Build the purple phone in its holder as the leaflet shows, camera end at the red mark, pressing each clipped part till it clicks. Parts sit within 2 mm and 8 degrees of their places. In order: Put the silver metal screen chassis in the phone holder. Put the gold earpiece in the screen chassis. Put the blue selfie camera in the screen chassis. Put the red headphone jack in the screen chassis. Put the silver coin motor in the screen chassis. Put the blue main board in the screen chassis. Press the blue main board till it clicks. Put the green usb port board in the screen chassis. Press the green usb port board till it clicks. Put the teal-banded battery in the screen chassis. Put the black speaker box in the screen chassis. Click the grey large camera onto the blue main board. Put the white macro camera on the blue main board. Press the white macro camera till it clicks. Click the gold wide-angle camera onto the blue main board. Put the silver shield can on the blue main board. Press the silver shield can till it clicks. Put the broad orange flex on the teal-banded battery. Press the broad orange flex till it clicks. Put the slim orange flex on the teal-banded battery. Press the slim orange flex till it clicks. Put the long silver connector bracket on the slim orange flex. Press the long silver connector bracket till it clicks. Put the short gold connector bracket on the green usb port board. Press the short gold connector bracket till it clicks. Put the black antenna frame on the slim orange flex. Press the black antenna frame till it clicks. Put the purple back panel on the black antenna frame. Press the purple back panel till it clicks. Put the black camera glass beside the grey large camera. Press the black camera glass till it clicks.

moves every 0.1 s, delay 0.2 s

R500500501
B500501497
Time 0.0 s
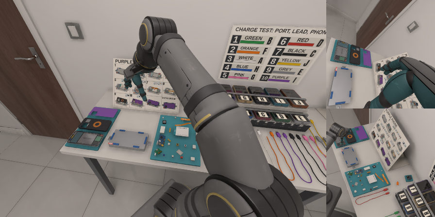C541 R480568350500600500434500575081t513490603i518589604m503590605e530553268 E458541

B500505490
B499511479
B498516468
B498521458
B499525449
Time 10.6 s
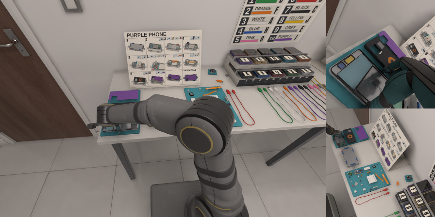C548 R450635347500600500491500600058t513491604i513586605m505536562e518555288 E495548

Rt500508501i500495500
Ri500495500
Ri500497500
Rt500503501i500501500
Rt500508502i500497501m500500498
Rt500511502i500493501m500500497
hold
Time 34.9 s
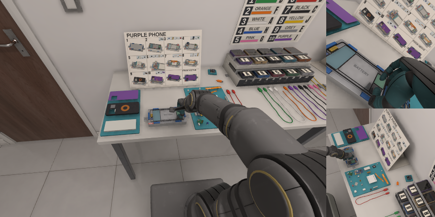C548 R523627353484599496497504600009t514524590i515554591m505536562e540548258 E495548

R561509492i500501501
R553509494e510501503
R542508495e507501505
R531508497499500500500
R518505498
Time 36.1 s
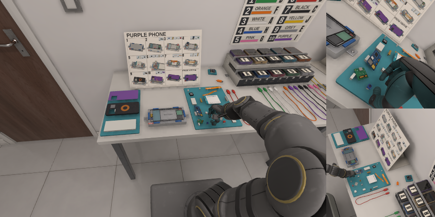C548 R553631349483598495497505600009t514524590i515555592m505536562e545548259 E495548

R494509500
R495510500499501500500
R497509501
R499507501
R500506501
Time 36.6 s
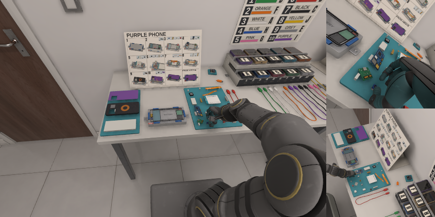C548 R551635349483598494498505600009t514524590i515555592m505536562e544548261 E495548

hold
hold
hold
Rt500502501i500497500
Rt500504501i500495500
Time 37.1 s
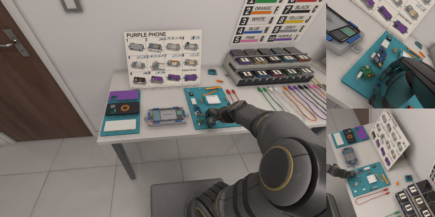C548 R551637349483598494498505600008t514525590i515555592m505536562e544548262 E495548

Ri500495500
Rt500503500i501494500
Ri501494500
Ri501494500
Rt500503500i500495499
Rt500500499i500498499
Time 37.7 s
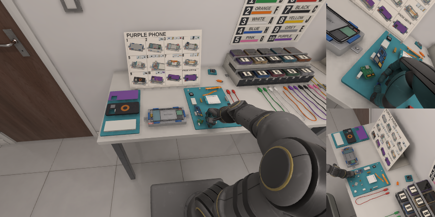C548 R551637349483598494498505600000t514529591i516546592m505536562e544548262 E495548

R500501500t500501498i500498498m500500498
Rm500500497
Rt501503499i501497498
Rm500500497
hold
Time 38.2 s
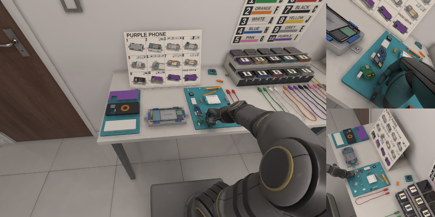C548 R551637349483598494498505600000t514528590i516545592m505536560e544548262 E495548

hold
R500497501
R499493501
R492491501500495500500
R483492502500488500500
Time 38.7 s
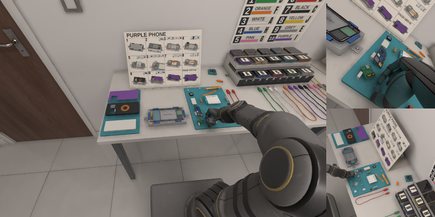C548 R551636349483598494498505600000t515529590i516545592m505536558e544548261 E495548

R469492503500479500500
R459491504500472500500
R450490504500466500500
R446491504500462500500
R443492505500460501500
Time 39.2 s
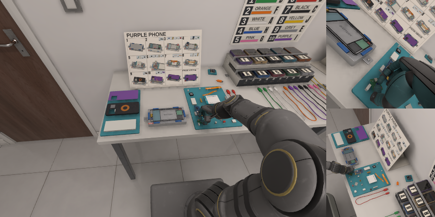C548 R537632350486598489466506594000t515529590i516545592m505536558e543548264 E495548

R442494505500460501500
R442497504500460501500
R442499504500460501500
R442501504500460501500
R443503504500461501500
